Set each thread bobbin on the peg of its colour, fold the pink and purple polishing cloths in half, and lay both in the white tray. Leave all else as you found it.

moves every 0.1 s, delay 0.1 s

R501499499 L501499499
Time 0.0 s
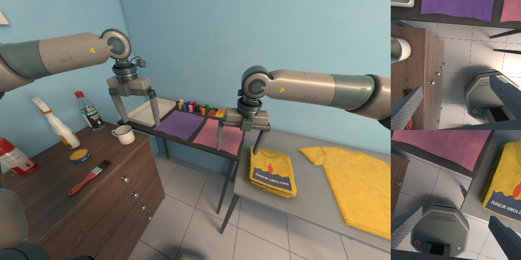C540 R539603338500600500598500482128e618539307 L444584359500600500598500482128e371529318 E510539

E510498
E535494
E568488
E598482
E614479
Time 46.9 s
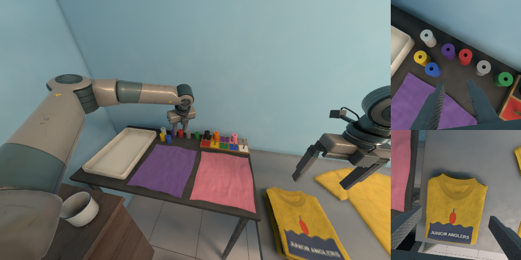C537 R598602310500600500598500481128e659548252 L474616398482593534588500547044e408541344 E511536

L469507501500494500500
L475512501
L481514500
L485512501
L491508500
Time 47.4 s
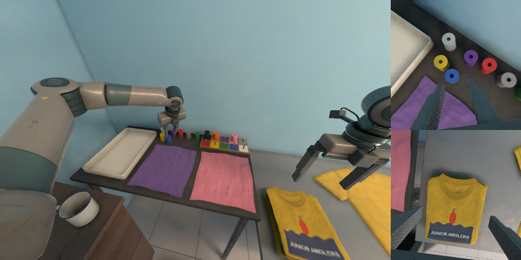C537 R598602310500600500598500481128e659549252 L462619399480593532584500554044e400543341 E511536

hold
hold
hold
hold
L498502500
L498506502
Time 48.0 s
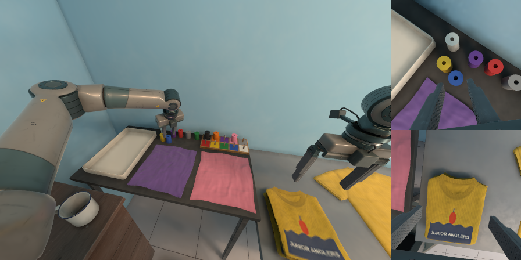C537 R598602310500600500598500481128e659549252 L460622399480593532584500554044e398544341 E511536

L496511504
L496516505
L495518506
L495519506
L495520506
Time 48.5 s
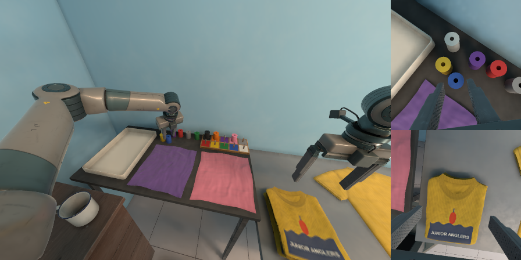C537 R598602310500600500598500481128e659548252 L459626401480593532584500554044e398547341 E511536

L494520506
L495517505500500500500
L496513504
hold
hold
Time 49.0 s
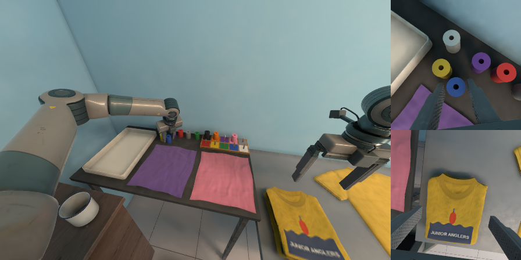C537 R598602310500600500598500481128e659548252 L458634403480593532584500554044e398551342 E511536

hold
L500500499500500500496
hold
L500499499500500500496
hold
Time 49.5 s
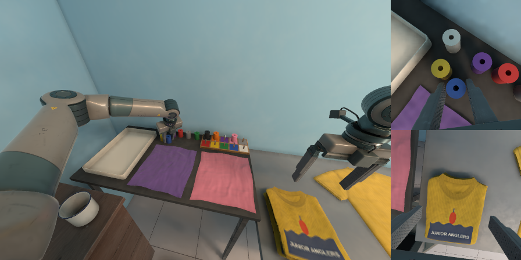C537 R598602310500600500598500481128e659549252 L458635404480593531584500554040e399552342 E511536

L499499500500500500496
hold
L499499499500500500496
hold
L499499499500500500496
hold
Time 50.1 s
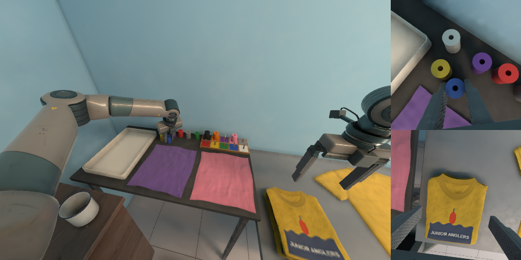C537 R598602310500600500598500481128e659548252 L457635404479593531584500554032e399552342 E511536

L499499499500500500505
L500499499
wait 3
L499495499
L499490499
L499483499
L499479499
L500475499
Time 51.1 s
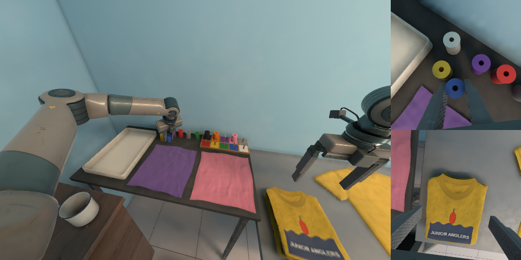C537 R598602310500600500598500481128e659548252 L457632404479593531584500554032e398551342 E511536

L500472499
L503468499500502500500e502482498
L508466498500504500500
L518470496500508500500
L529476495500510500500
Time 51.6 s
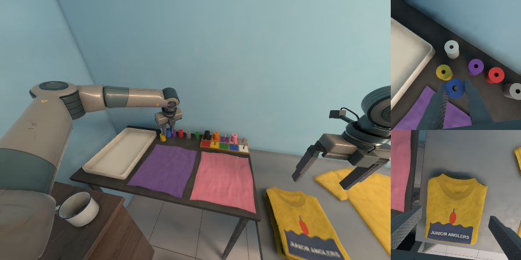C537 R598602310500600500598500481128e659549252 L459621403480593532585500552032e398545341 E511536

L537486493500512500500
L543492493501512500500
L546497492501512500500
L548499491500512500500
L551499491500512499500
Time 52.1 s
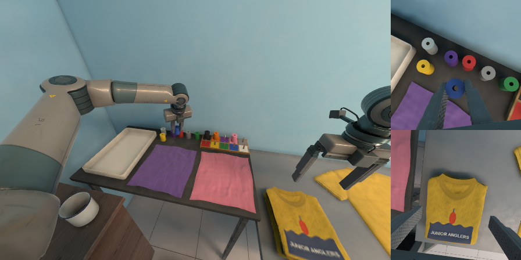C537 R598602310500600500598500481128e659549252 L474616401485593535592500538032e405542343 E511536

L553499490500512499500
L555499490500512499500e538498509
L555499490500513500500
L556499490500513500500
L557499489501512500500
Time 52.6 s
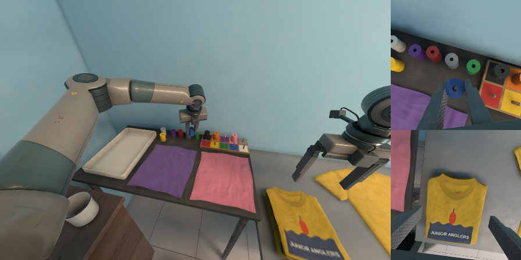C537 R598602310500600500598500481128e659548252 L495616398491593536597500522032e419541347 E511536

L557499489501512499500
L557499489501512499500
L556499489500512499500
L556499490500512500500
L555499490500512500500
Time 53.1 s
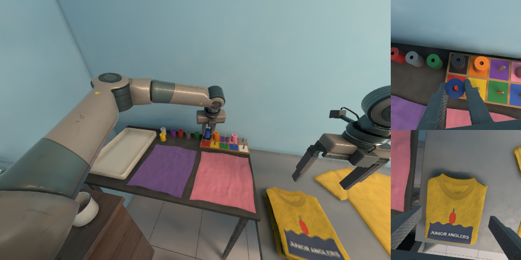C537 R598602310500600500598500481128e659548252 L517616394497593538600500506032e435541349 E511536

L554499490500512500500
L551499490501512499500
L548499490501512499500
L543499491501512499500
L539499492500511500500
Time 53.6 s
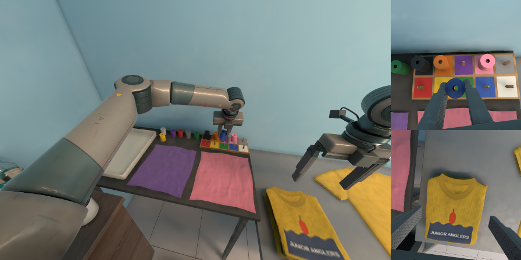C537 R598602310500600500598500481128e658548252 L538616390503592538600500490032e451543349 E511536

L533499493500509500500
L528500494500507500500
L522504495500505499500
L518509496
L512512497
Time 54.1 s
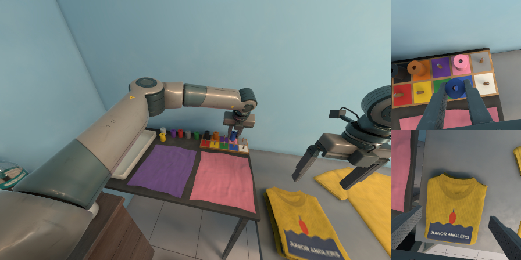C537 R597602310500600500598500481128e658548253 L550617388507593537598500480032e461544348 E511536

L509512498
L505508498501500500500
hold
hold
hold
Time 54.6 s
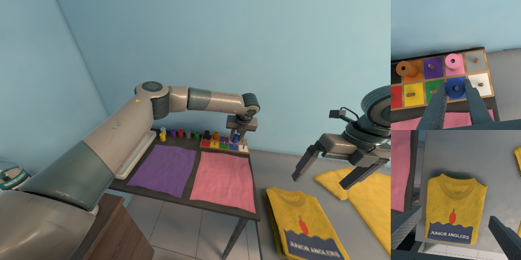C537 R597602310500600500598500481128e658548253 L553621387508592537598500479032e465547347 E511536

hold
L499499499
L499500499
L499501498
L498502498
L498503499
L498504499
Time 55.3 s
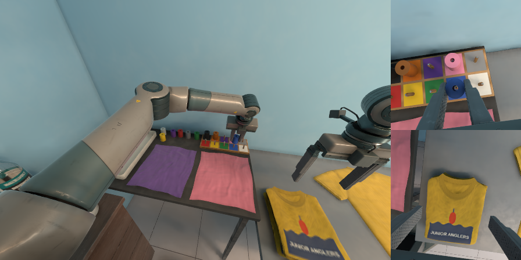C537 R597602310500600500598500481128e658548253 L553622387508592538598500479032e465547347 E511536

L499504499
L499505499
L499505499
L499506499
L499506499
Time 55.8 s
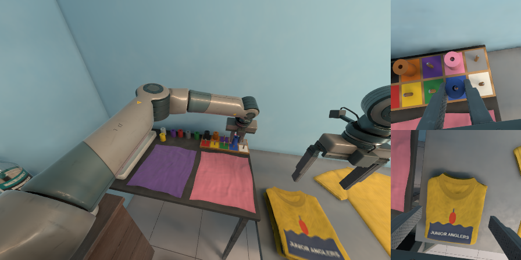C537 R597602310500600500598500481128e658548253 L553624387508592538598500479032e465548347 E511536

L499506499
L499506499
L499506499
L499506499
L499506499
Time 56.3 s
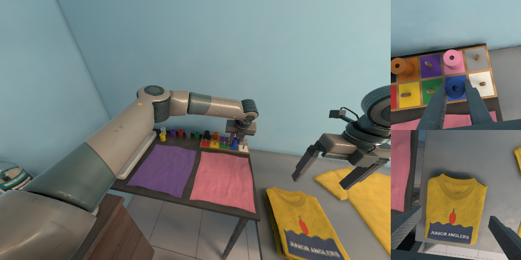C537 R597602310500600500598500481128e658548253 L553627387508592538598500479032e465550347 E511536

L499506499
L499506499
L499506499
L499506499
L498505499
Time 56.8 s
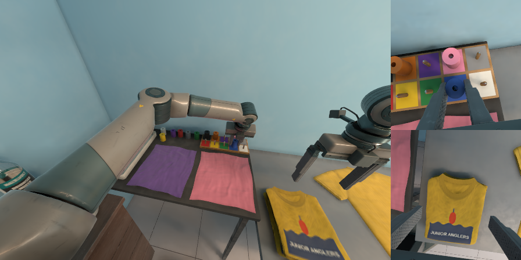C537 R597602310500600500598500481128e658548253 L554629387508592538598500479032e465552348 E511536

hold
hold
hold
hold
L499499499500500500510
L499499499500500500509
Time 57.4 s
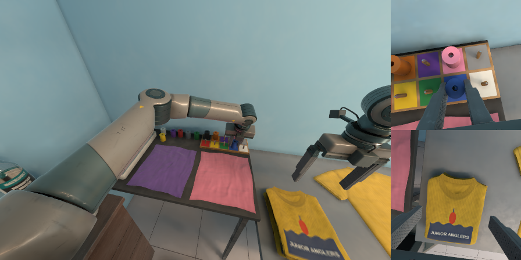C537 R597602310500600500598500481128e658548253 L553631387508592538598500479032e465553348 E511536

hold
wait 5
L499494497
L499490494
L498484491
L498479490
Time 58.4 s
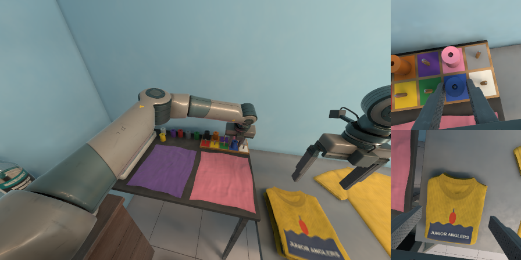C537 R597602310500600500598500481128e658548253 L553630387508592538598500479041e465552348 E511536

L497475490
L494473492
L485471494
L475472496
L465479498
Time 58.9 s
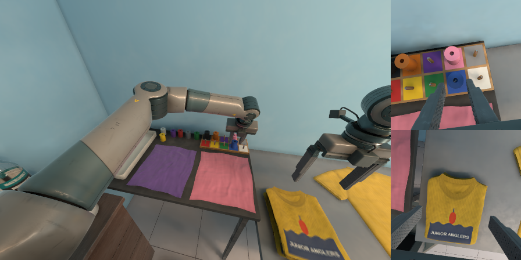C537 R597602310500600500598500481128e658548253 L552621384508592538598500479041e463546348 E511536

L458487500
L453494501e458491503
L450498502e455496503
L447499504e453498502
L445499505499500500500e449498500
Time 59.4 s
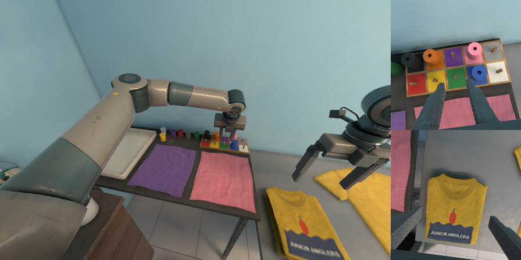C537 R597602310500600500598500481128e658548253 L537616384508592538598500479041e447541349 E511536

L443499507e447499498
L442499508e447500496
L441499509e446502494
L440499510
L439500510
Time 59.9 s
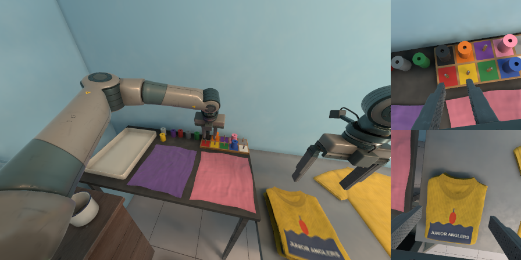C537 R598602310500600500598500481128e659548252 L515616387508592537598500479041e426541348 E511536

L439500511
L439500512
L440499512500500500503
L440499513
L441499513
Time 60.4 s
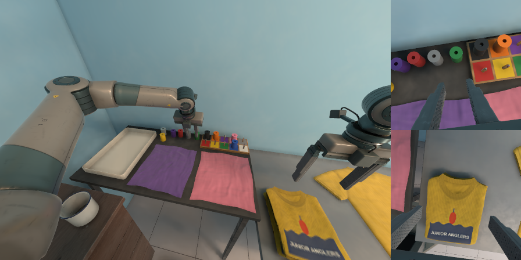C537 R598602310500600500598500481128e659548252 L492616392508592537598500479043e405542343 E511536

L442500513
L443500513e463504482
L445500513
L448499513
L452499512
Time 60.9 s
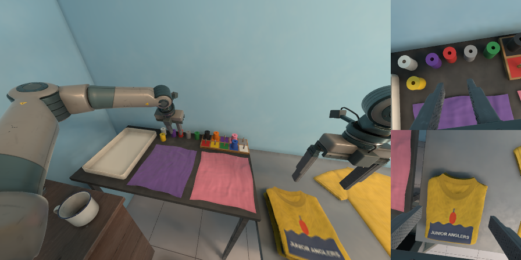C537 R598602310500600500598500481128e659548252 L470616397508593537598500479044e388545336 E511536

L457500511
L463501509
L469502508
L474507507
L479511506
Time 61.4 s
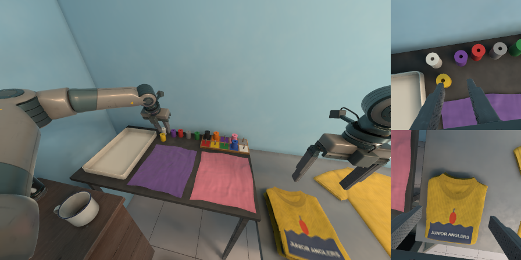C537 R598602310500600500598500481128e659549252 L454617402509593537598500479044e378547330 E511536

L484513504
L488512503
L492508501
hold
hold
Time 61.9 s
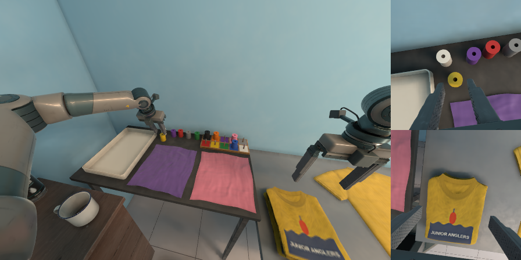C537 R598602310500600500598500481128e659549252 L448621404508593537598500479044e375550328 E511536

hold
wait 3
L501499500
hold
hold
hold
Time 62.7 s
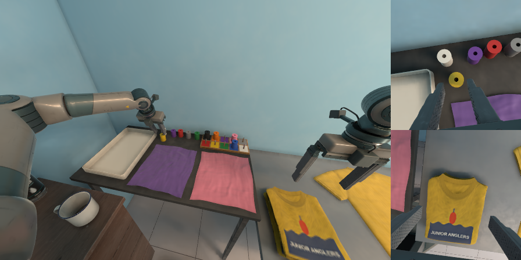C537 R598602310500600500598500481128e659548252 L448622404508593537598500479044e375550328 E511536

hold
L500502500
L501506501
L501511503
L502516505
L502518506e510504508
L502519507500500500500e511506509
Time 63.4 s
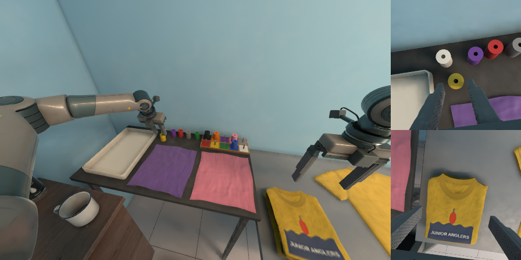C537 R598602310500600500598500481128e659548253 L448625405508593537598500479044e375551329 E511536

L502519508
L502519507
L501517506500500500500
L501513505
L501508503
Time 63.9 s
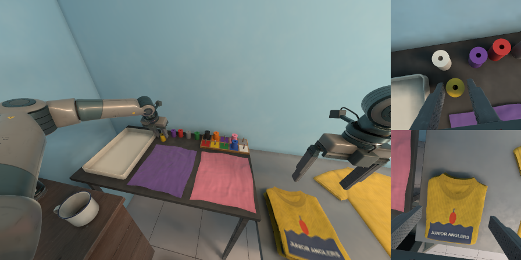C537 R598602310500600500598500481128e659548252 L449632409508593537598500479044e378554331 E511536

hold
hold
hold
L500499499500500500496
hold
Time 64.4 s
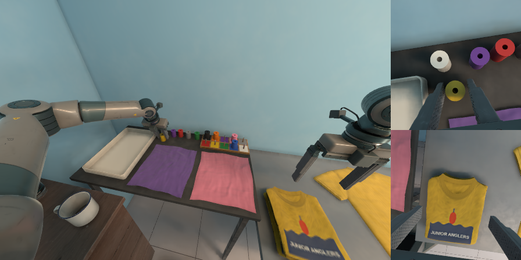C537 R598602310500600500598500481128e659548252 L449635410508593537598500479044e379555332 E511536

L500499499500500500496
hold
L499498499500500500496
hold
L499499499500500500496
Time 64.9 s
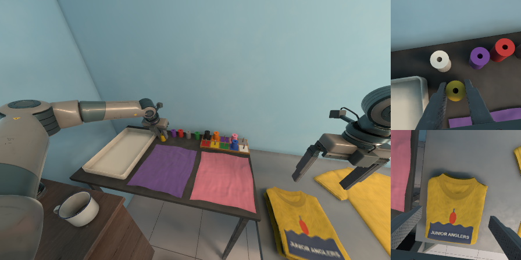C537 R598602310500600500598500481128e659548252 L449635409508593537598500479033e379555332 E511536

L500499499
L500499499500500500496
hold
L500499499500500500505
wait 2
L500494499
L500489499
L500483499
L499479499
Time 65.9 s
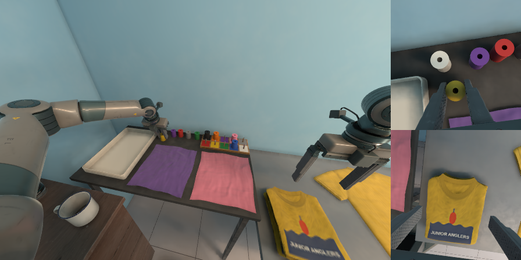C537 R598602310500600500598500481128e659548252 L449634409508593536598500479032e379555332 E511536

L499474499
L500470499
L505465498
L511464497
L522469495
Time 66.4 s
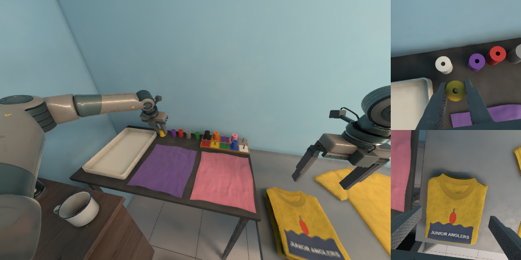C537 R598602310500600500598500481128e659548252 L449624409508593536598500479032e379551331 E511536

L530479493e520486511
L538488492
L542494491
L546498489
L548499489
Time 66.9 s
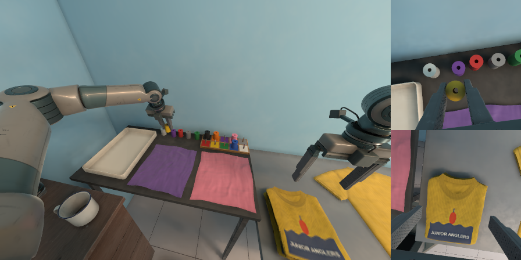C537 R598602310500600500598500481128e659548252 L461616407508593536598500479032e385546335 E511536

L550499489
L552499489501500500500
L553499489
L554499488e544495517
L554499488e546495516
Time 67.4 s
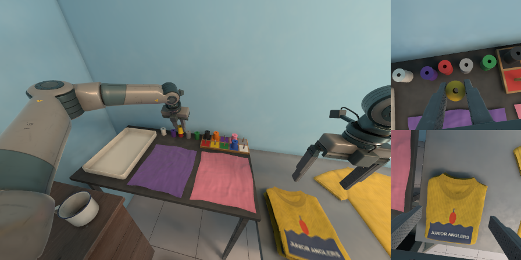C537 R598602310500600500598500481128e659548252 L480616403507593537598501479032e399544341 E511536

L554499488e548496515
L554499488e547498513
L553499489e548500512
L552499489e547500510
L549499489e545500508
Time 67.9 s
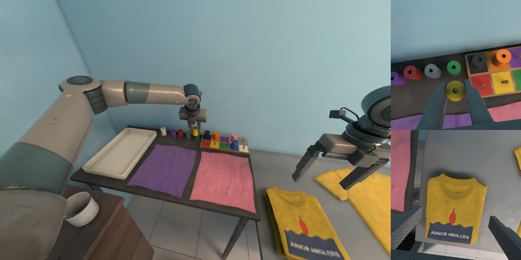C537 R598602310500600500598500481128e659548252 L501616399507593537598501479032e416542347 E511536

L546499490
L541499491
L536499492
L530500493
L523504494501500499500
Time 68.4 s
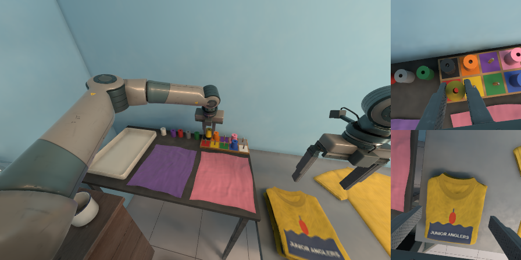C537 R598602310500600500598500481128e659548252 L519616396507593537598501479032e432542349 E511536

L518509495
L513512496
L509512497
L506508498
hold
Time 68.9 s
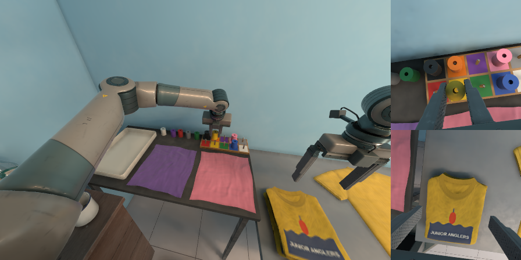C537 R598602310500600500598500481128e659548252 L527619394508592537598500479032e439544350 E511536

L500501499
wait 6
L498498499
hold
hold
L498499499
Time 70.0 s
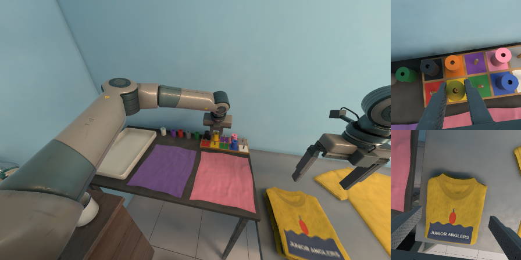C537 R598602310500600500598500481128e659548252 L528621394508592538598500479032e440545350 E511536

L498501499
L498502499
L498503499
L498503499
L499504499
L499505499
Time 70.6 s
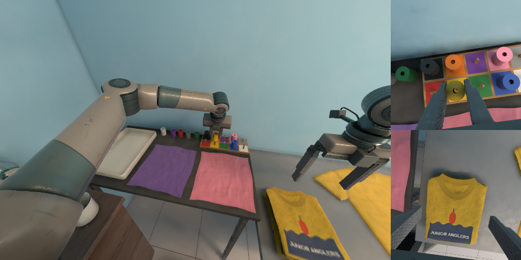C537 R598602310500600500598500481128e659548252 L527622394508592538598500479032e440545350 E511536

L499505499
L499506499
L499506499
L499506499
L499506499
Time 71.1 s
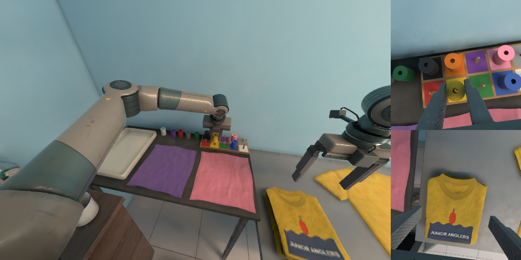C537 R598602310500600500598500481128e659548252 L527624394508592538598500479032e440547350 E511536

L499506499
L499506499
L499506499
L499506499
L499506499
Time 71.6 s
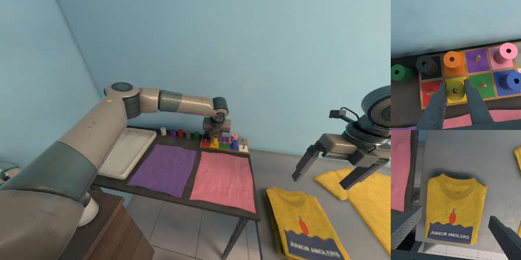C537 R598602310500600500598500481128e659548252 L527627394508592538598500479032e440549350 E511536

L498506499
L498506499
L498506499
L499505499
hold
